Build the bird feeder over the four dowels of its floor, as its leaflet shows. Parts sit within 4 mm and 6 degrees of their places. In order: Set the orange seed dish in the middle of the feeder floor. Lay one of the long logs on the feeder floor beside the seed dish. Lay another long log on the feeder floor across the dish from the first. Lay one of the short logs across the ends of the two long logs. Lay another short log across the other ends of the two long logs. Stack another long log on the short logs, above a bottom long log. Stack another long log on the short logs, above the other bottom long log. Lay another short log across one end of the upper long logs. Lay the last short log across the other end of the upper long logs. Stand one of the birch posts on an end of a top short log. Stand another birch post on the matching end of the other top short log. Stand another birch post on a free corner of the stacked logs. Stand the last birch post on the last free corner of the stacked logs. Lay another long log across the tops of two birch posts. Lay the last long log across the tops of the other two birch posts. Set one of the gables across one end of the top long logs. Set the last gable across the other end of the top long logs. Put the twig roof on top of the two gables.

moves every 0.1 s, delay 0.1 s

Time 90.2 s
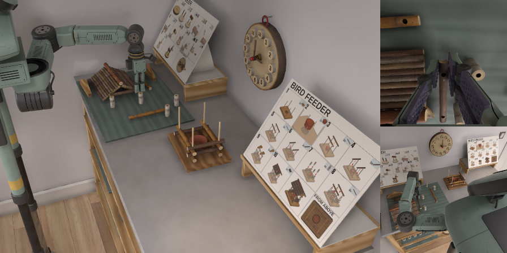C535 R444728656500600500540500409014e353673651

R522458479
R532469469500501501500
R537480463
R540486460500501500500
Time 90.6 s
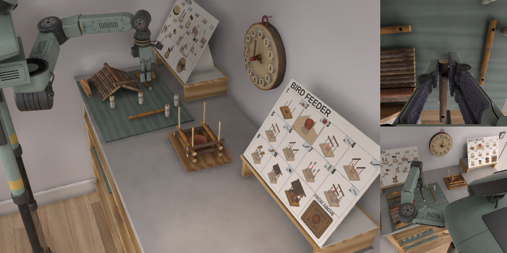C535 R454712647499600500539500408014e362664650

R540488460500501499500
R540488460500501499500
R541487460
R540487461500501500500
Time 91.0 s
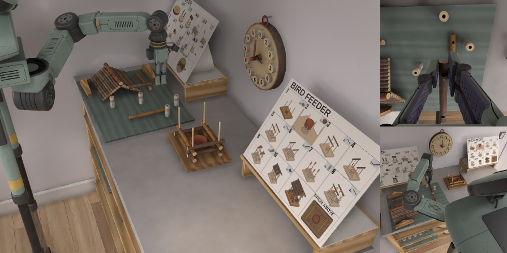C535 R471706630499600500538500408014e381659647

R540487460
R539487460500501499500
R539487461500501499500
R539487461
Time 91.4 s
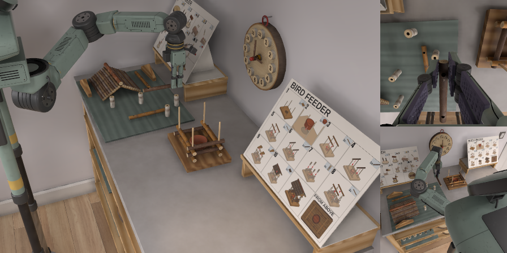C535 R487701613499600500537500407014e400655640

R540488460500501499500
R541490459
R539493461500501499500
R535498466
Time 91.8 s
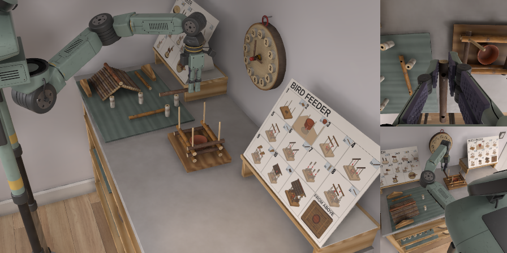C535 R504696596499600500536500407014e419652628

R529502472501501499500
R520505481
R512504488
R506502495
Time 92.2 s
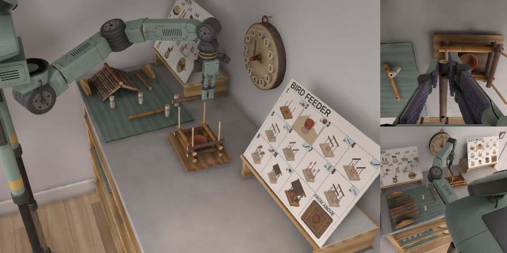C535 R515697586500600501535501406014e431653616

hold
hold
hold
R500504501
R500509501499500500500
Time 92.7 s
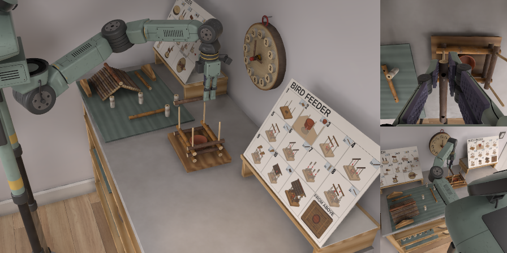C535 R516697585500600501535501406014e433653615

R500512501
R500513500
R500517500
R500522500
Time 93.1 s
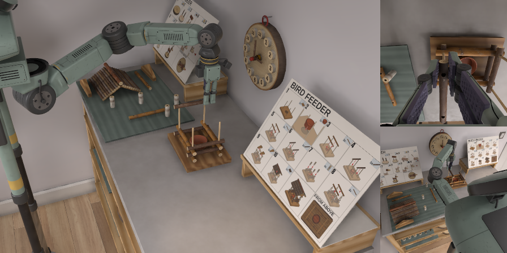C535 R516702585500600500535500406014e432656616

R500531500
R500539500
R500537500
R500531500
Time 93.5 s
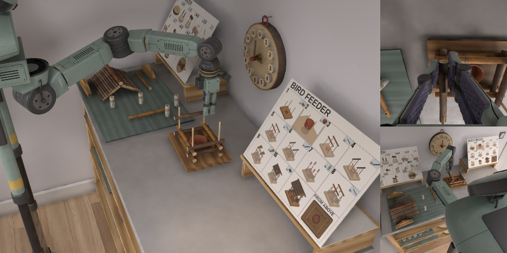C535 R516716585500600500535500406014e433661619

R500519500
R500512500
R500505500
R500502500
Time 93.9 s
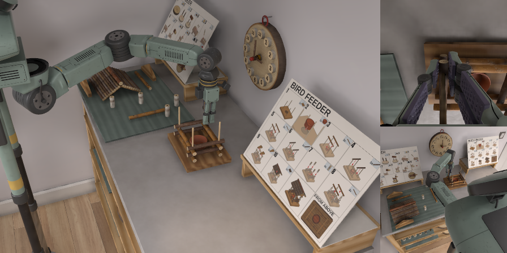C535 R516723585500600500535500406014e433665620

hold
hold
R500500500500500500510
R500500500500500500507
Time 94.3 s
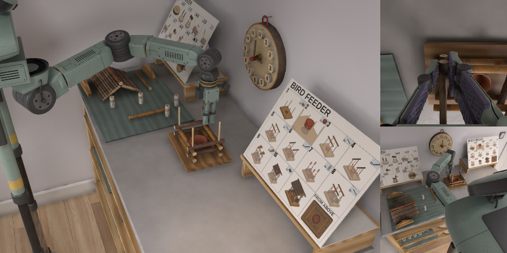C535 R516724585500600500535500406014e433666620

hold
hold
R500495500
R500487500
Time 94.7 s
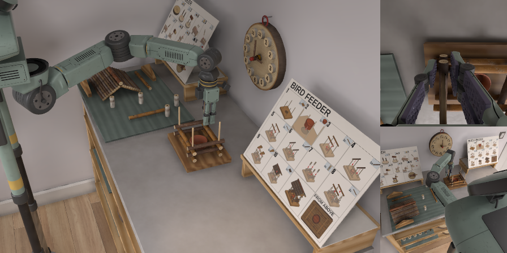C535 R516724585500600500535500406021e433666620

R500473500
R500458500
R500448500
R500443500
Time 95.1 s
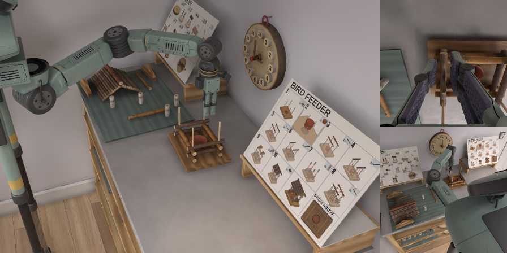C535 R516710585500600500535500406021e432661619

R499443503
R496447507500501500500
R490464518500502500500
R482496531500504501500
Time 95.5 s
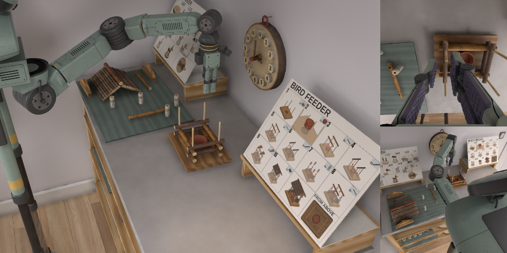C535 R515687587501600499534499406021e432650614

R477521542500505501513
R476531544500505500500
R476532542500505500500e471518535
R476532541500505500500e472520531
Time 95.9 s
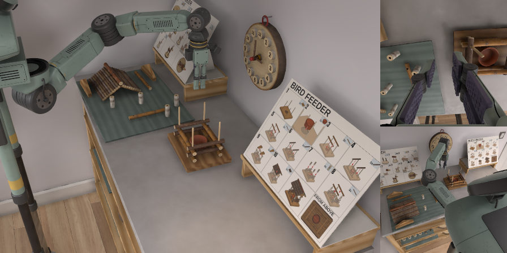C535 R506695604500600500528500404032e422652625

R477533541500505501500
R477533542500505501500
R476532542500505500500
R476532541500505500500
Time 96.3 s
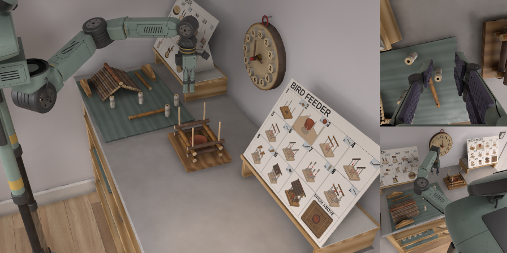C535 R496709621500600500521500402034e410660637

R478529538500505500500
R481526533500504500500
R487519524500503500500
R491513516
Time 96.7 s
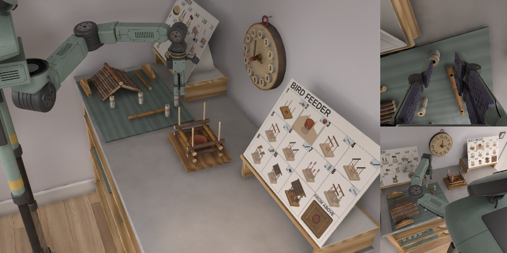C535 R487720636500600500514499401034e398666645

R495507509501501501500
hold
hold
hold
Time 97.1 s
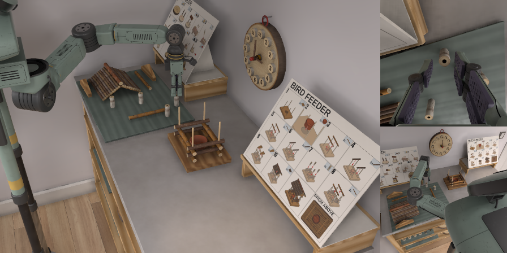C535 R485723639499600500513500401034e395668646

R500505500
R500512500500500499500
R500517500
R500517500
R500513500
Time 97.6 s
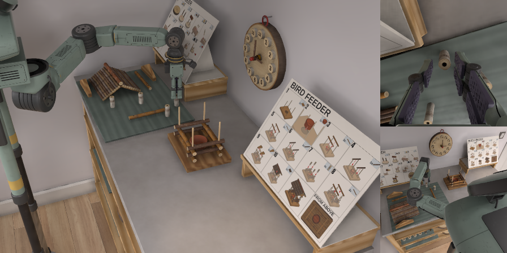C535 R485727639500600500513500401034e395670646

R500509500
R500504500
hold
hold
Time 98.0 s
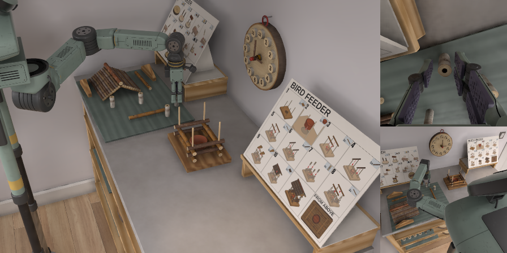C535 R485731639500600500513500401034e395672647

R500500500500500500476
hold
hold
hold
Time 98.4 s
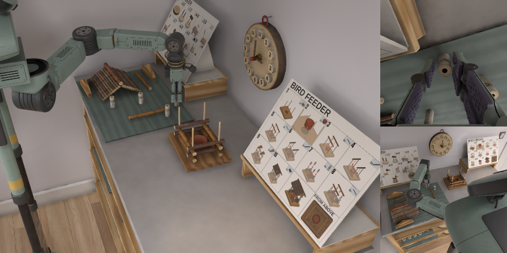C535 R485731639500600500513500401025e395672647

hold
hold
hold
R500500500500500500492
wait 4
R501493499
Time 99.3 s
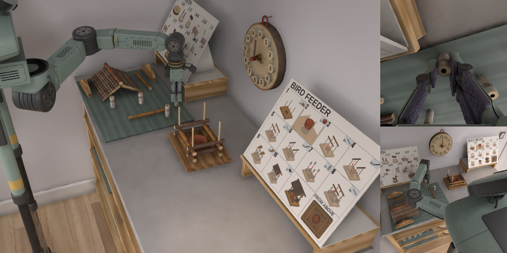C535 R485731639500600500513500401018e395672647

R502483496
R505470489
R508462480
R513462470
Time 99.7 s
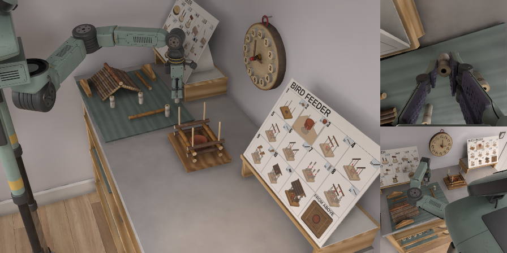C535 R486725637500600500513500401018e396669646

R517464463
R518468461
R518468460500501500500
R519468459
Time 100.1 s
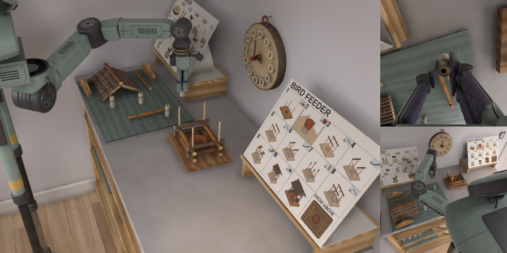C535 R492710623500600500513500401018e404661640

R519468459
R519469459
R518470460
R519470458500501500500
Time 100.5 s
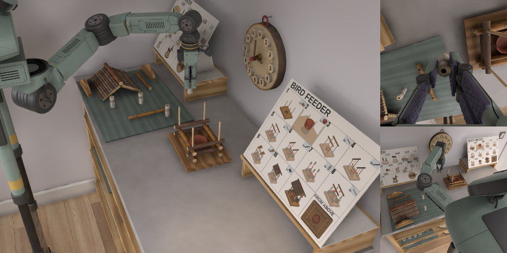C535 R500696606500600500512500401018e415654631

R520473456
R521483453
R522493451
R523502450500501500500
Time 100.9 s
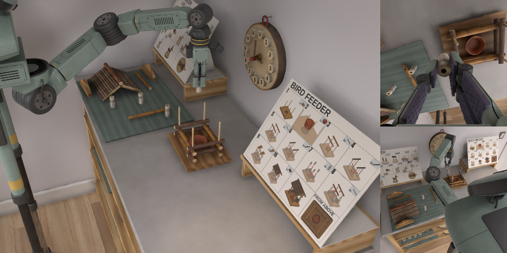C535 R509686588500600500511500401018e427648618

R523506450
R522509451
R522509453
R519507458
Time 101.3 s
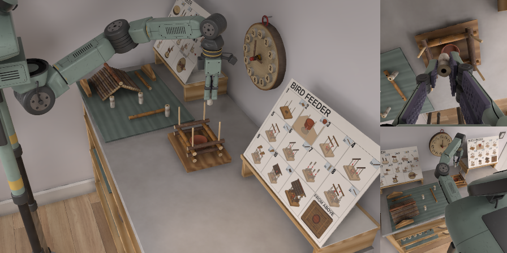C535 R518687568499600501510501401018e439650603

R516506465499501499500
R511504477
R507503487500500499500
R503501494
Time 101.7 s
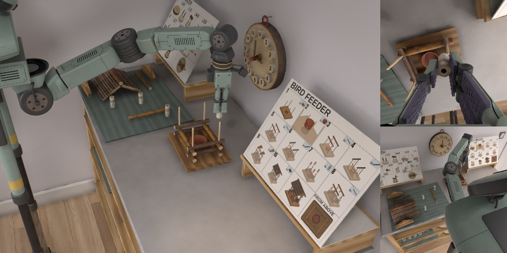C535 R525690553499600500509500400018e446652589

hold
hold
hold
R500504500500500501500
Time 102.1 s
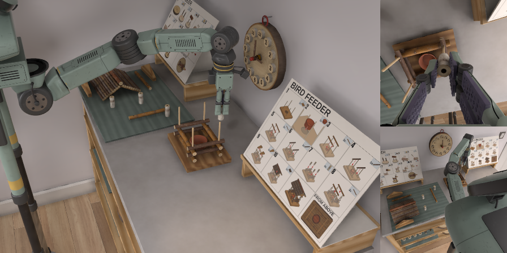C535 R526690551500600500510500400018e446652588

R499508500
R500511500
R500511501
R500514500
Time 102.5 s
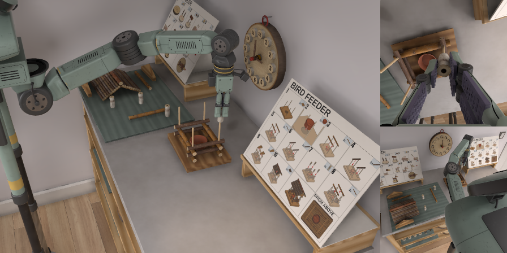C535 R525693551499600500510500400018e447653589

R500518500
R500527500
R500533500
R500532500
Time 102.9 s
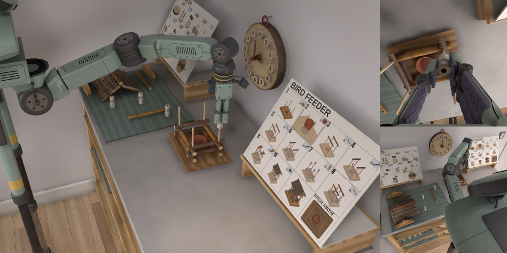C535 R525701551499600500510500400018e447657592

R500526500
R500518500
R500511500
R500505500
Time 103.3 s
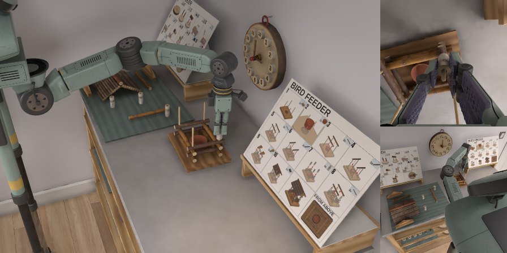C535 R525712551499600500510500400017e447662594

hold
hold
R500500500500500500510
hold
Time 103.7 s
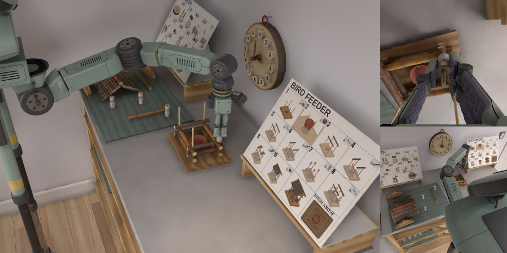C535 R525713551499600500510500400017e447662595

hold
hold
R500499500
R500491500
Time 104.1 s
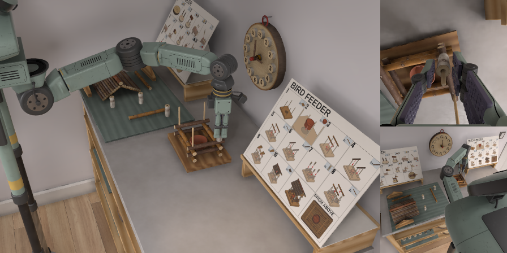C535 R525713551499600500510500400028e447662595

R500481500
R500465500
R500453500
R498445502
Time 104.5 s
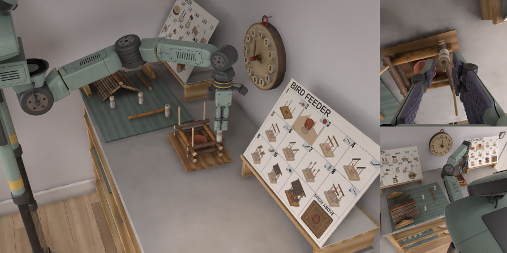C535 R525703552499600500510500400028e447659593

R495447507
R485463521
R474483535500500500507
R468500546
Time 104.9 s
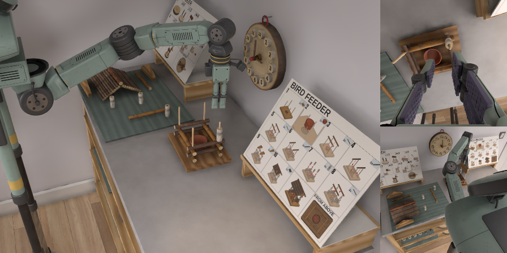C535 R521685557500600500510500400028e444649591

R466508548500499501500
R466511547
R466512546500499501500e466506547
R467514546
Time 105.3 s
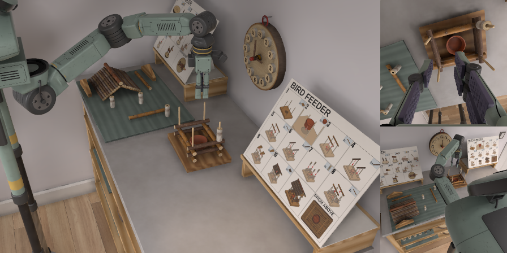C535 R507687576500600500510500401035e431648613

R468518545
R469526543500499501500
R471532539
R474537536
